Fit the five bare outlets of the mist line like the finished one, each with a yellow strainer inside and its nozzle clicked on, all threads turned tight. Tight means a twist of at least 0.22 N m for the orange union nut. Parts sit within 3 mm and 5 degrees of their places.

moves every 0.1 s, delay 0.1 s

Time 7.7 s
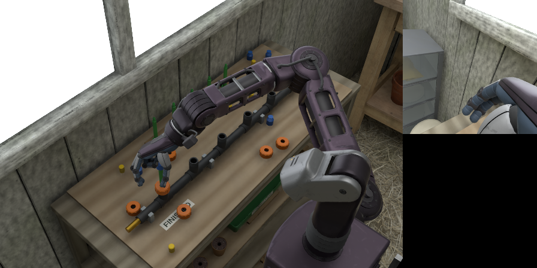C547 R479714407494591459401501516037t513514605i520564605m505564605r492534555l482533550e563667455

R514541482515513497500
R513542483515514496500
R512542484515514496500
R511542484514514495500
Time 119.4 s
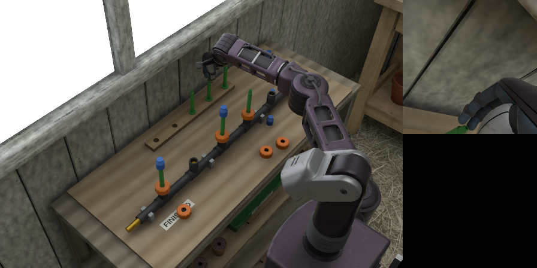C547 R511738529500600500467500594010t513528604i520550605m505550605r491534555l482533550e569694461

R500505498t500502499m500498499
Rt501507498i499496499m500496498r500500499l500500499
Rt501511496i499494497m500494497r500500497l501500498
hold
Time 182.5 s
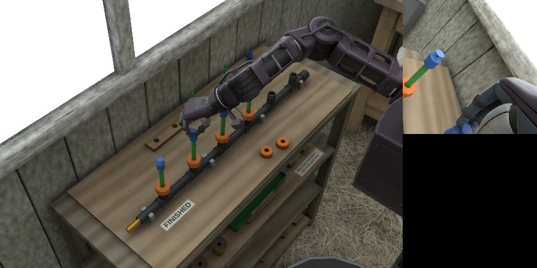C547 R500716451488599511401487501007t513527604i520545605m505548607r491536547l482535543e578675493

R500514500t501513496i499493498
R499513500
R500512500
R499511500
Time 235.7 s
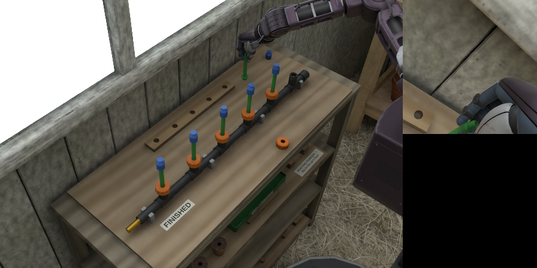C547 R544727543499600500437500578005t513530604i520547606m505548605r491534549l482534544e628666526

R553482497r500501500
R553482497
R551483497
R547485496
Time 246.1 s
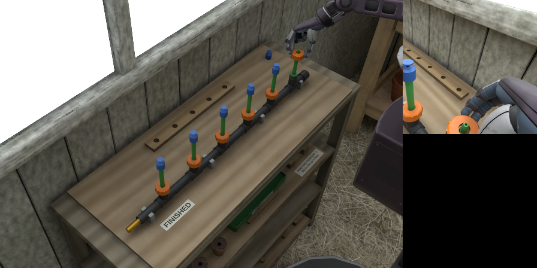C547 R579727543483589457407499536033t512515604i520560605m505560605r491536547l482535543e669687528

R500534499
R500530499
R499524499
R500515499
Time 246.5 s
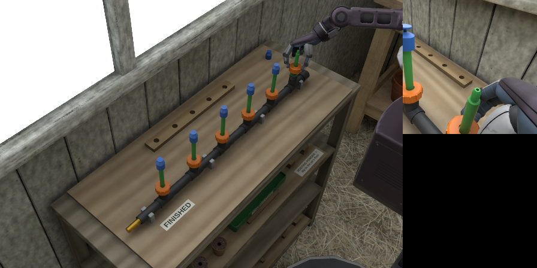C547 R579739543483588457407499536033t512515604i520560605m505560605r491536547l482535543e669691529

R500507499
hold
hold
R500500497495500502500t500509499i499495499m500496499
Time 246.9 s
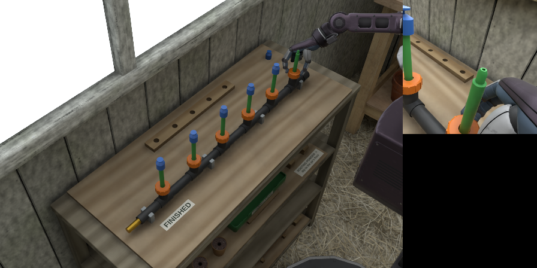C547 R579742543483588457407499536033t512515604i520560605m505560605r491536547l482535543e669692529

R499501496489500504500t500503500i500498500m500498500
R499502495486500505500t500499500i500501500m500501500e497505501
R499502494486500505500t501497500i500503500m500503500
R499502492486500505500t501497500i500503500m500503500
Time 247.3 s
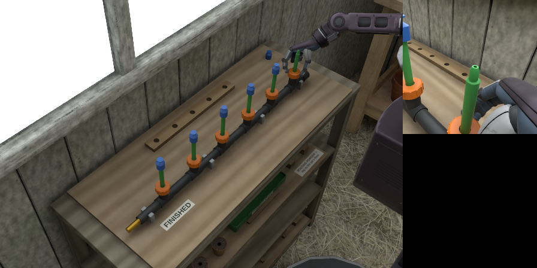C547 R579742542478581445407499536036t512513604i520561605m505562606r491536547l482535543e668693529

R501502492487500505500t501498500
R507500490492500503500t501500500
R513500487t500501500i500502500m500502500r500500501l500499502
R512499495499500500500
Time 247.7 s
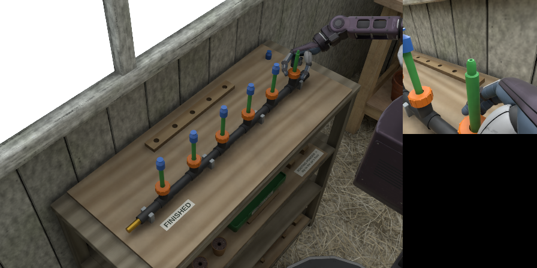C547 R580743539475571435407500536042t513512604i520563605m505568606r491536547l482535543e670696528

R509500505m500495499r500500502
R508500513m500490498r500499501
R510500519m499488498
R514500521i499495499m499486497
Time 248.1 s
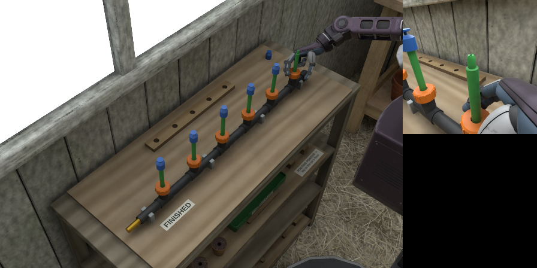C547 R582743541475571434406500535048t513512604i522571606m506575606r491535549l481534544e669696528

R513500519i498491499m499485497
R493499514i498487499m500488497
R470499509i498486499m500498500e469508509
R468499499i499493500m500504502e476508507
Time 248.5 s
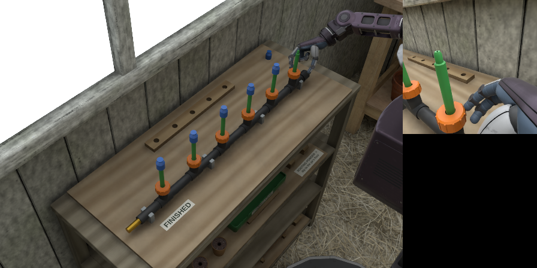C547 R583743548474570434407500536037t512512604i520565605m505560603r491535549l481534545e664698530

R482501489i500501501m500506502r500500502l501499502
R494499483t501503500i500504501
R494500479t504506500i501504500l501499502
R489501479t505509500r500500502
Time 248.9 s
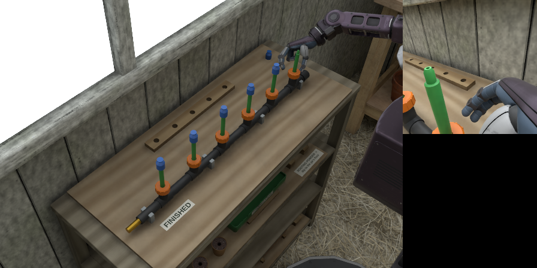C547 R577743546475571434407500536047t509505604i520564605m505565605r491535551l482533546e663698530

R490501481t505512500l500500501
R508500483t504514500l500500501
R527499485t503515500r500499501
R528500494t502510500r500499501
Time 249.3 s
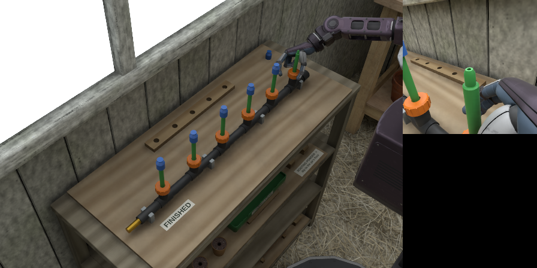C547 R577743539474571434407500536039t514514604i520565605m505565605r491535552l482533547e669698529

R518501504t499499500
R509501513t498495500
R510501519t498494500i499498500m499490498
R514501521i498496500m499488498
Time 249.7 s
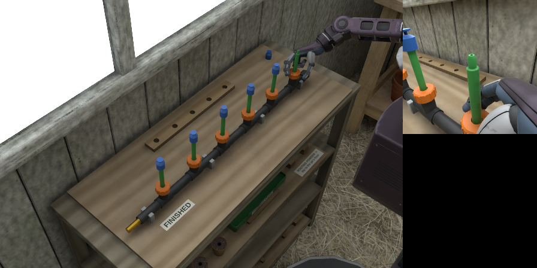C547 R582743541475571434406500535044t513515604i522570605m506574606r491534553l482533548e670699528

R513501519i497493500m499487498
R493500514i497489500m499489498
R470500509i498488500m500498500
R468500499i500495500m500504501l500500501
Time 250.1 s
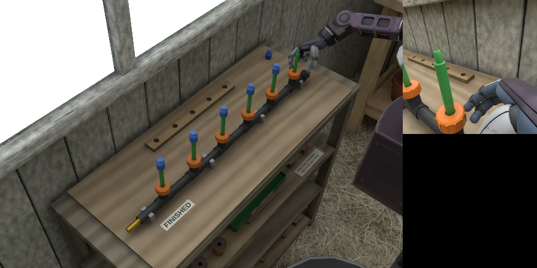C547 R583743548474570434407500536037t513513604i519565605m505561604r491534553l482533548e664700530

R483500489i501501500r500500501
R495499482i501503500
R494500479t504506501i501503500r500500501l501500501
R489501479t505509501r500500501
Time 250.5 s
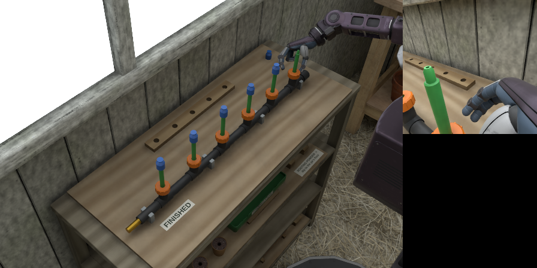C547 R577743545475571434407500536047t509505604i520564605m505565605r491534554l482533549e663700530

R490501481t506512501i500501500
R508501483t505515500
R527500485t503516500
R530500493t501511499
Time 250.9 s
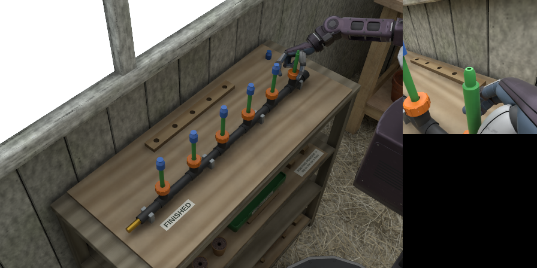C547 R576743539474571434407500536039t515514605i520565605m505565605r491535554l482533549e668699529

R519501503t499500500
R510500513t498495500m500494499
R510501519t498494500m500490499
R514501520t498496500i499495500m499488498
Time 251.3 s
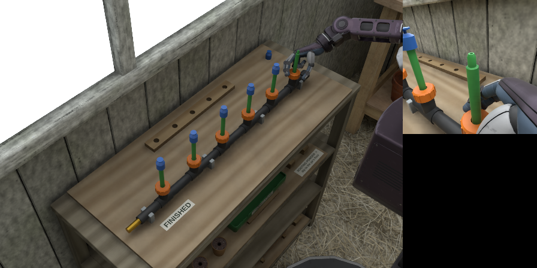C547 R582743541475571434406500535044t514516605i521571606m506574606r492534555l482533549e670700528

R515500517500500500500i498492500m499487498
R503500510i498488499m499489498
R488499503t500499500i498487499m500498500
R485500500i499490499m500503501
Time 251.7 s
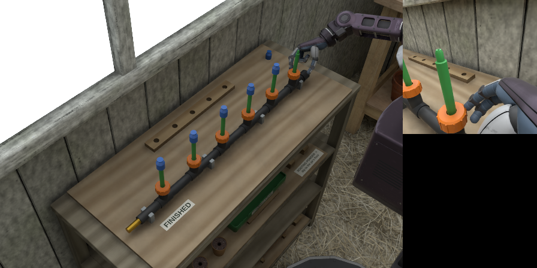C547 R585743547474570434407500536038t512513604i520567605m505561604r492534555l482533549e667700529

R492499499i500494499m500505501
Ri501501500
Ri501505501
hold
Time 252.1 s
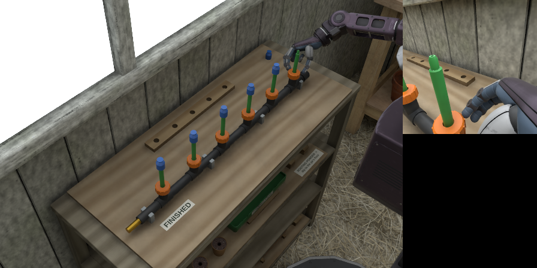C547 R581743547475571434407500535038t513513604i519561604m505565605r492534555l482533549e666701529

R495500501r500500501l500500501
R485501506e484499504
R482501503i500501500
R488500493
